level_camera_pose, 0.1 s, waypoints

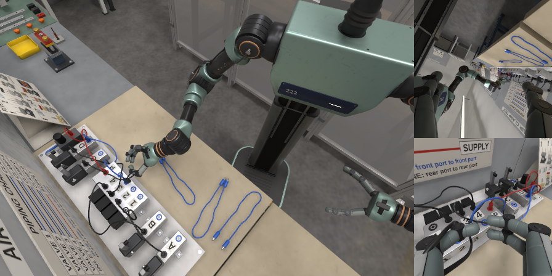R -283 802 352, -85 51 -15, -23 -9 97, 10, tips 0 -14 129, 12 13 130, -12 13 131. L 457 723 233, -75 35 57, -45 36 -82, 126, tips 0 75 145, 12 -74 147, -12 -74 147. Base. Camera 1780, 2 86 51, 100 -2 0
R429701338415551485477491597010t500500500i500500500m500500500 L614681308425535557455536418126t500500500i500500500m500500500 B500500500

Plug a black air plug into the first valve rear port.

R433701345415551490481489598010
